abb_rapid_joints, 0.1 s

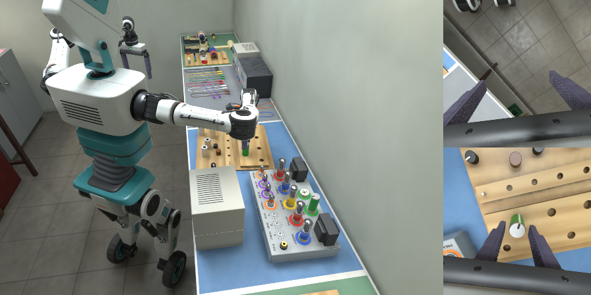R joints 53 93 -64 109 88 -79 104, 347 -484 95, 1 0 -100, 100 5 1, 47. L joints 113 36 -98 91 -71 95 -125, 479 177 283, 0 0 -100, 0 100 0, 128. Torso joints 362. Base. Camera -626 -763 916, 71 29 -64, 38 -93 -1
T_ROB_R: MoveAbsJ [52.8,92.8,-64.0,109.3,87.7,-78.5,104.3], vmax, fine, tool0;
T_ROB_R: g_MoveTo 46.7;
T_ROB_L: MoveAbsJ [113.4,36.3,-98.4,91.5,-71.2,95.2,-125.3], vmax, fine, tool0;
T_ROB_L: g_MoveTo 128.0;
Set_torso [362.0];
Set_base [0.0,0.0,0.0];

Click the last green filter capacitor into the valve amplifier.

T_ROB_R: MoveAbsJ [49.8,91.3,-66.4,108.0,85.4,-73.5,104.7], vmax, fine, tool0;
Set_base [0.1,0.1,0.0];
